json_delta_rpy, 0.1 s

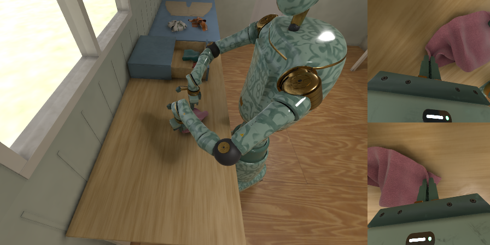R 413 -45 31, 0 1 -100, 18 -98 -1, 3. L 462 133 42, 0 -20 -98, -83 -55 11, 3. Base. Camera 419 716 813, 3 -63 -77, -100 -8 2

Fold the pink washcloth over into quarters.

{"right": {"position": {"x": 3.5, "y": -1.9, "z": 14.7}, "rotation": {"roll": 0.9, "pitch": -0.4, "yaw": 4.3}, "grip": 0.00}, "left": {"position": {"x": 1.8, "y": 0.5, "z": 14.0}, "rotation": {"roll": -0.3, "pitch": -0.5, "yaw": -1.6}, "grip": 0.00}}
